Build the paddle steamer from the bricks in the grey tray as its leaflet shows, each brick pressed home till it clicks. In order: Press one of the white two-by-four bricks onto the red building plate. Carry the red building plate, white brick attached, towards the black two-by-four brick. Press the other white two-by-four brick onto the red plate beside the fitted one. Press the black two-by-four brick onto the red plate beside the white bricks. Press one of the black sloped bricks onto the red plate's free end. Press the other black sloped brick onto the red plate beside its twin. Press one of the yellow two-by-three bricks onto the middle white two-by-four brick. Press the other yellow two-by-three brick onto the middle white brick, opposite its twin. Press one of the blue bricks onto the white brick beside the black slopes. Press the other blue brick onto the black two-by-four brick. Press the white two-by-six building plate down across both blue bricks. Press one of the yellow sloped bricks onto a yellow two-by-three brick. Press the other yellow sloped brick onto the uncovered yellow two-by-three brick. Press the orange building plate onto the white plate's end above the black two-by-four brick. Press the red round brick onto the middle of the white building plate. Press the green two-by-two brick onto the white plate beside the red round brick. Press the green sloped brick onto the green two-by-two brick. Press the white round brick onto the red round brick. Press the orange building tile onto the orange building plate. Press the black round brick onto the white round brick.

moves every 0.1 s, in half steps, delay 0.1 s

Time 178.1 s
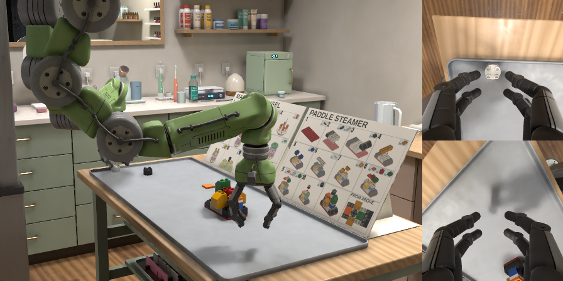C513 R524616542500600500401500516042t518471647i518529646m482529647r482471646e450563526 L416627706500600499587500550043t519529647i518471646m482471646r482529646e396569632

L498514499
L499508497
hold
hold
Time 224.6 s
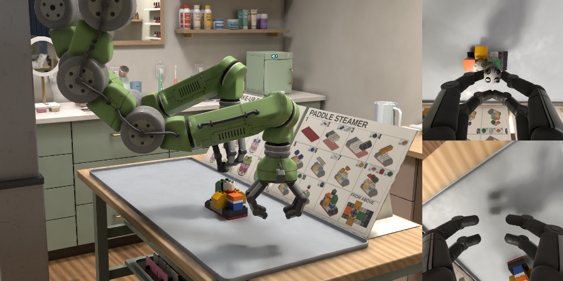C513 R537616547500600500400500499041t518471631i518529630m482528630r482472631e460562542 L513602608499600501450499587025t519520646i518479647m482495641r482505641e442562619

L505506487499498497500
L499502497
Lt500473488m500520488r500480488
hold
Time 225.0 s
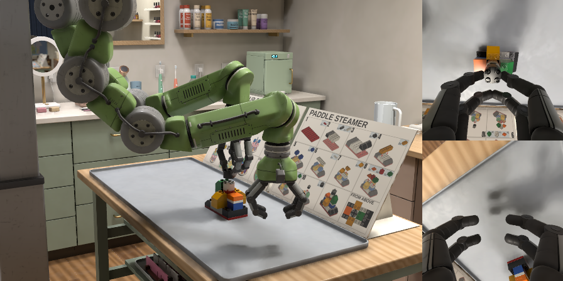C513 R537616547500600500400500499041t518471631i518529630m482528630r482472631e460562542 L515603605500600501449499586025t519520646i518479647m482495641r482505641e442561618

L497498501
hold
L497500501
L499502502500502500500t500473488i501538480
L499506502
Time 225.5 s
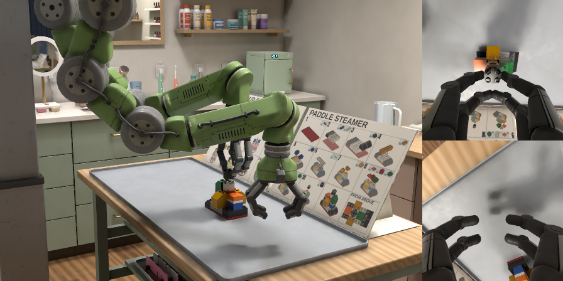C513 R537616547500600500400500499041t518471631i518529630m482528630r482472631e460562542 L515604605500600500449500586025t519520646i518479647m482495641r482505641e442562619

L499512502500502500500
L497512501
L497508501
L497504501t500474488i501538480m500519489r500481489
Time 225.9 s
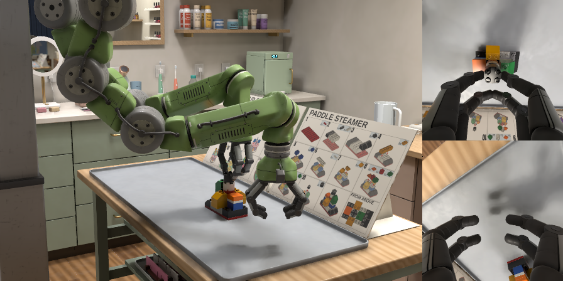C513 R537616547500600500400500499041t518471631i518529630m482528630r482472631e460562542 L516606606500600500450500587025t519520646i518479647m482495641r482505641e442562619

L497506501
L497510501
L497514501
L497518501t500473488i501538480m500520488r500480488
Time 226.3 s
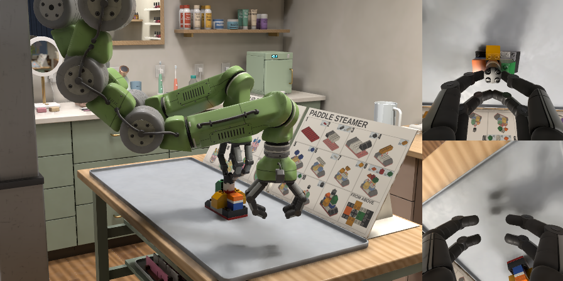C513 R537615547500600500400500499041t518471631i518529630m482528630r482472631e460562542 L516607606500600500450500587025t519520646i518479646m482495641r482505641e442562619

L496518500
L496516500i501538480
L497516501t499472487i501539479m500521487r500479487
L497514501
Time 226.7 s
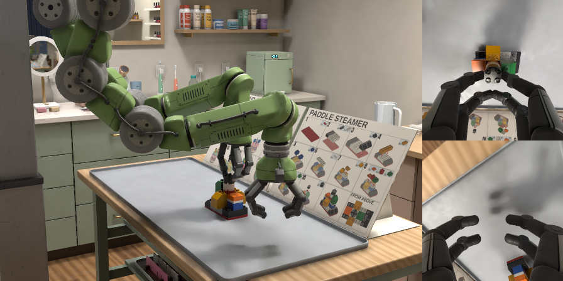C513 R537615547500600500400500499041t518471631i518529630m482528630r482472631e460562542 L516607606500600500450500587024t519520646i518480646m482495641r482505641e442562619

L497508503
L497504503
hold
hold
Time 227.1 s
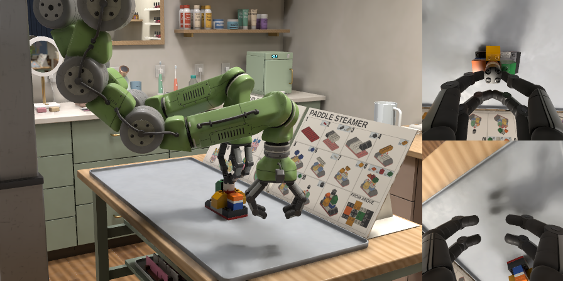C513 R537616547500600500400500499041t518471631i518529630m482528630r482472631e460562542 L516607606500600500450500587024t518520646i518480646m482495641r482505641e442562619

hold
L496504500t500478491i500531486m500517491r500483491
Lt500492498i500511497m500506498r500494498
L497502501t500501500i500500501m500499500r500501500
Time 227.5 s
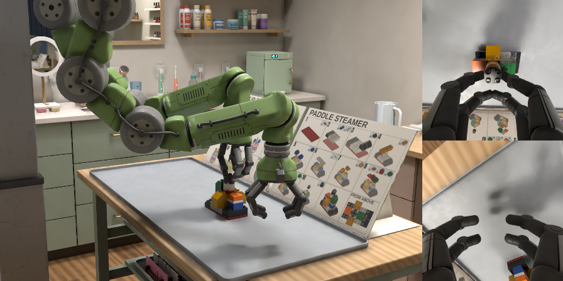C513 R537615547500600500400500499041t518471631i518529630m482528630r482472631e460562542 L516607605500600500450500586025t518521646i518480646m482495642r482506642e442562619

Lt500501500i500499500
L497496501t500501499i500499499m500499499r500501499
L497484501t500502500i500498500m500498500r500502500
L496470500t500505500i500495500m500492501r500508501
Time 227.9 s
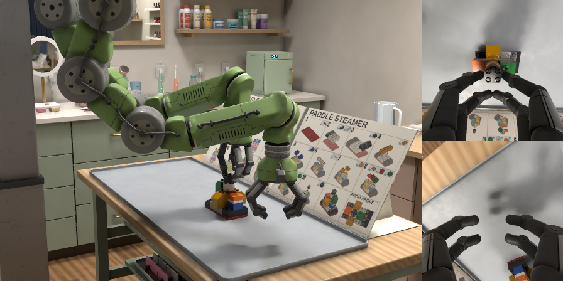C513 R537616547500600500400500499041t518471631i518529630m482528630r482472631e460562542 L516606606500600500450500587031t518524646i518477646m482492642r482508642e442562619

L495464502t500511500i500489500m500480503r500519503
L490468513t500515500i500485500m500474504r500525504
L483478528t500510500i500489500m500478503r500522503
L472478545t500504500r500514502
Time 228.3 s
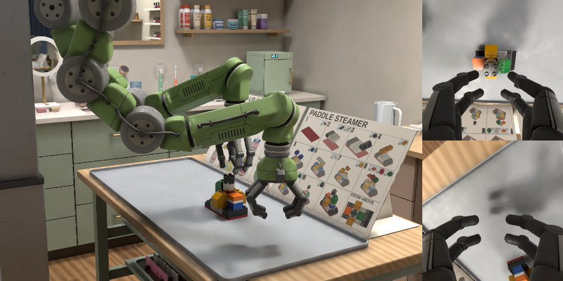C513 R537616547500600500400500499041t518471631i518529630m482528630r482472631e460562542 L514600608500600500450500587058t518538647i518464647m482469646r482531646e442561620

L463476561i500498500m500494501
L456484575
L449496585m500498500
L447506587r500501500
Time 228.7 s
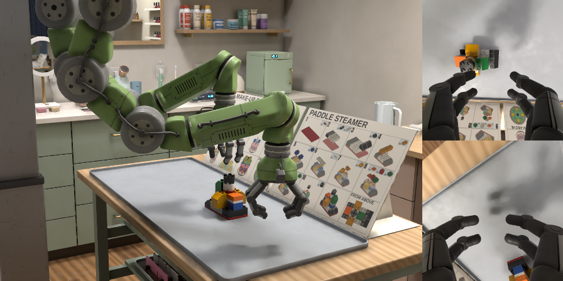C513 R537616547500600500400500499041t518471631i518529630m482528630r482472631e460562542 L506597623501600500450500587060t518538647i518462647m482463647r482537647e434562626

L448512583
L456514575
L465514562
L474510544
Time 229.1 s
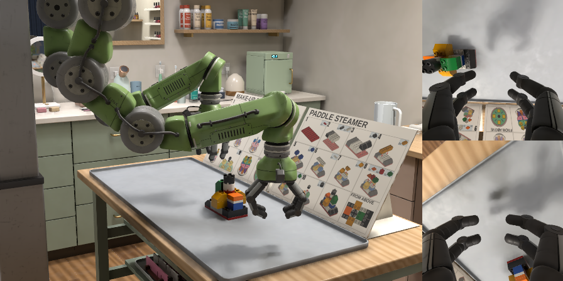C513 R537615547500600500400500499041t518471631i518529630m482528630r482472631e460562542 L497599639500600500450500587060t518538647i518462647m482462646r482538647e425565631

L483506528
L491502512e480466501
L495500502
hold
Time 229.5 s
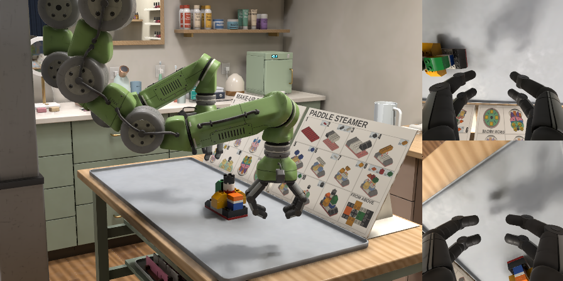C513 R537615547500600500400500499041t518471631i518529630m482528630r482472631e460562542 L495600643500600500450500587060t518538647i518462647m482462646r482538647e423565632

hold
hold
hold
hold
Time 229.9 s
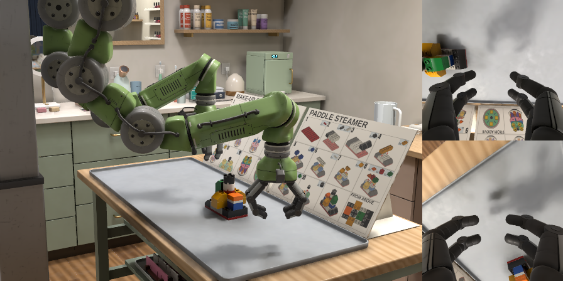C513 R537616547500600500400500499041t518471631i518529630m482528630r482472631e460562542 L495600643500600500450500587060t518538647i518462647m482462646r482538647e423565632

hold
hold
hold
hold
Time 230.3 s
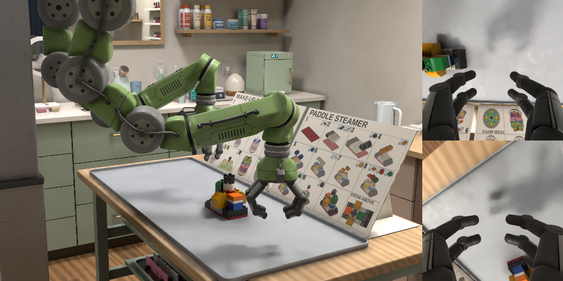C513 R537616547500600500400500499041t518471631i518529630m482528630r482472631e460562542 L495600643500600500450500587060t518538647i518462647m482462646r482538647e423565632

done
